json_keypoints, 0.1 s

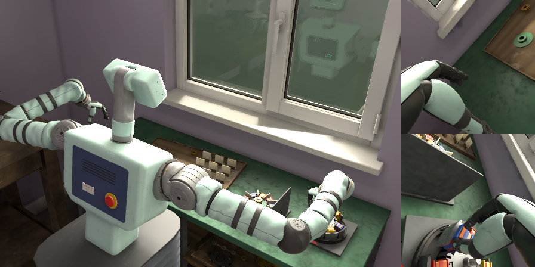R 471 -478 866, 3 -1 -100, 66 75 1, 8, tips 13 25 104, 13 54 105, 5 38 53. L 357 457 970, 0 0 -100, -100 0 0, 81, tips 13 10 103, 18 -89 104, 3 -90 105. Base. Camera -662 -787 1782, 72 50 -49, 58 -82 1
{"right": {"points": [468.3, -476.2, 985.8, 462.1, -488.5, 865.8, 480.7, -467.4, 866.0], "thumb": [12.6, 24.9, 104.1], "index": [12.6, 53.7, 105.0], "middle": [5.4, 37.6, 53.0]}, "left": {"points": [357.0, 456.9, 1090.0, 306.3, 457.1, 970.1, 406.9, 457.1, 969.8], "thumb": [12.7, 10.3, 103.3], "index": [17.8, -89.0, 104.3], "middle": [3.5, -89.5, 105.3]}, "base": [0.0, 0.0, 0.000]}

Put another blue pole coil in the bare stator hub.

{"right": {"points": [467.2, -475.4, 981.0, 464.7, -485.1, 861.0, 477.9, -470.1, 861.2], "thumb": [15.4, 49.9, 93.3], "index": [17.2, 29.4, 94.1], "middle": [5.3, 37.1, 53.6]}, "left": {"points": [356.9, 456.9, 1089.9, 306.3, 457.3, 970.0, 406.9, 457.2, 969.7]}, "base": [0.0, -0.2, 0.000]}
